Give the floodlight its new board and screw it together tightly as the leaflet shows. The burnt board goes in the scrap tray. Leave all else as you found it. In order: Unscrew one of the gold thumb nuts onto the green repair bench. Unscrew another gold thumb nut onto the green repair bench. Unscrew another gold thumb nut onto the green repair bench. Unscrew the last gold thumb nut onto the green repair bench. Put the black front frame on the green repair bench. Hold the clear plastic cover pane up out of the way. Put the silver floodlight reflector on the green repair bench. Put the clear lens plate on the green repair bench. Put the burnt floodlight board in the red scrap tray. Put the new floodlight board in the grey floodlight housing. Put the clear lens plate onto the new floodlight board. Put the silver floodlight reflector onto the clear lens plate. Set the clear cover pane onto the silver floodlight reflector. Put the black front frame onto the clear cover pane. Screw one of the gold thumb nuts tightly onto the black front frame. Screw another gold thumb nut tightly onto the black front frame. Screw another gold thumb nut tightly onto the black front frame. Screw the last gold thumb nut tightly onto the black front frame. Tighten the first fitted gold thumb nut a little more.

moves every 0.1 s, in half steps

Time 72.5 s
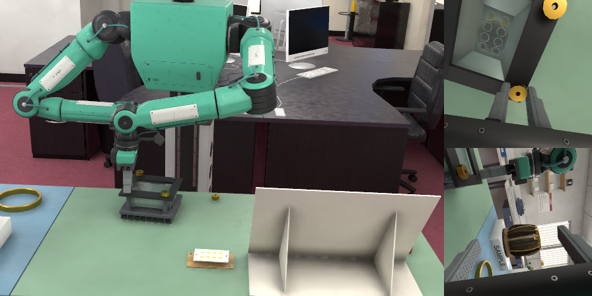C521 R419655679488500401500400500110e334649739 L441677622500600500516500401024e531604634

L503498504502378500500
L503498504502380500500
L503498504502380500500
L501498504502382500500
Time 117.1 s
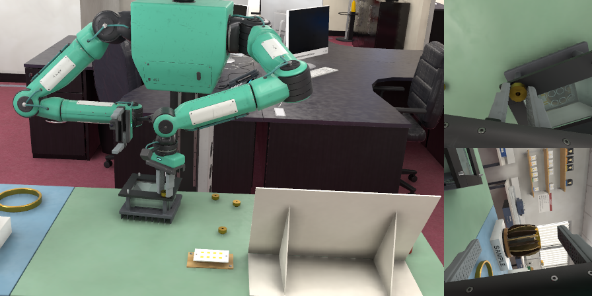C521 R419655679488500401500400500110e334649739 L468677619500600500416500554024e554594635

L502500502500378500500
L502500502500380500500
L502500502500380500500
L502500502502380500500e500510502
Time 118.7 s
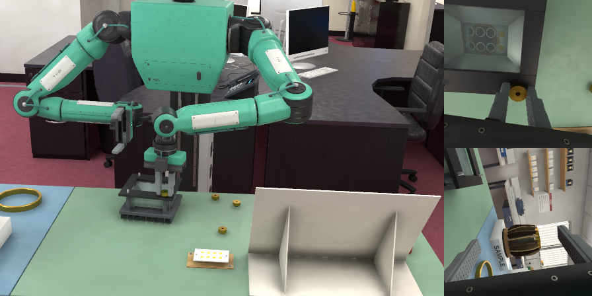C521 R420655679488500401500400500110e334649739 L469677619500600500599500488024e557610639

L500500502502380500500
L500500502502378500500
L500500502500378500500
L500500502500380500500
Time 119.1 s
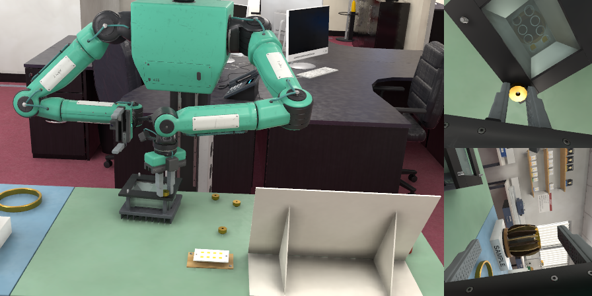C521 R420655679488500401500400500110e334649739 L469677619500600500571500570024e557616641

L500500502502380500500
L500500502502390500500
L500500502502430500500e497512504
hold
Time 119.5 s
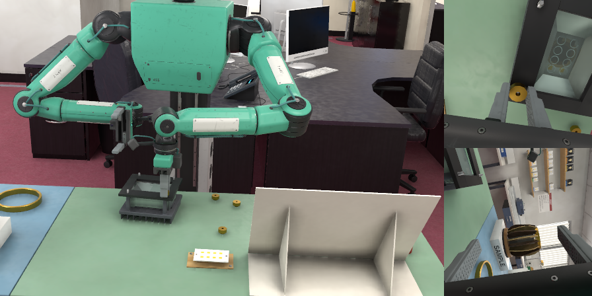C521 R420655679488500401500400500110e334649739 L469677619500600500505500600024e557621643

L500500502502496500500
hold
L500500502500508500510
L500500502500550500507
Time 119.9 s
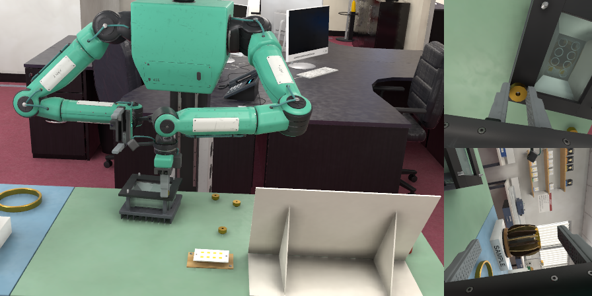C521 R420655679488500401500400500110e334649739 L469677619500600500505500600032e557621643

L500498502500596500500
L500496502500614502500
L500498502500618502500
L502498502500620500500
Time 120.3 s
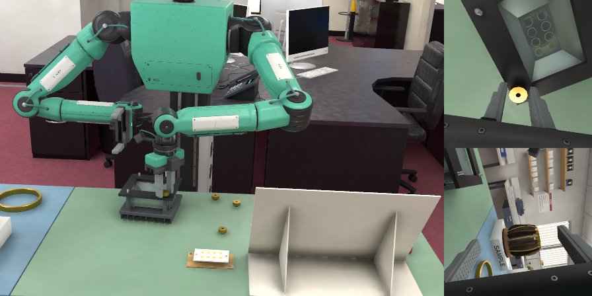C521 R419655679488500401500400500110e334649739 L468678619500600500566500575031e557616641

L502498502498620500500
L502498502498620500500
L502498502500618500500
L502496502500618500500e497470490
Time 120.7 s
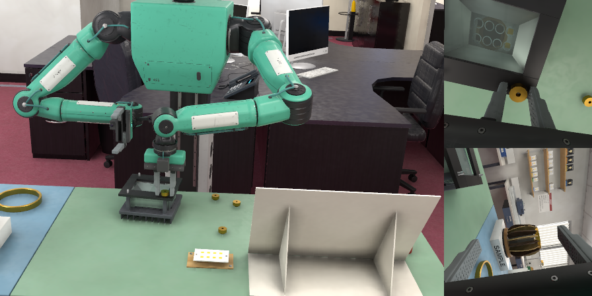C521 R420655679488500401500400500110e334649739 L468678619501600500599499484031e557611639

L502498502500620502500
L502498502500620502500
L502500502500620500500
L500498502498618500500
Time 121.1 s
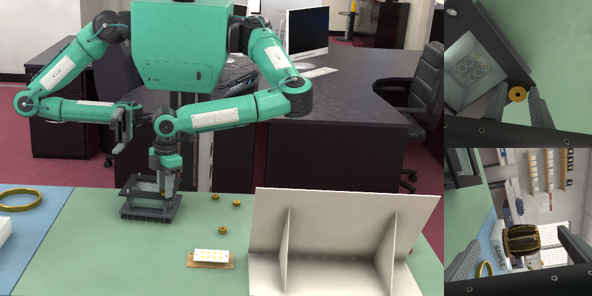C521 R420655679488500401500400500110e334648739 L469678619500600500559500419031e556605638

L500498502500620502500
L502496502500620502500
L502498502500620500500
L500498502500620500500
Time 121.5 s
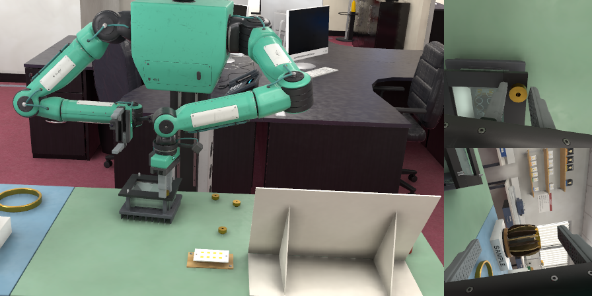C521 R420655679488500401500400500110e334648739 L469678619500600500473500404031e556601636

L500498502500618500500e491478493
L502500502500618502500
L502498502500620502500
L502498502498620500500
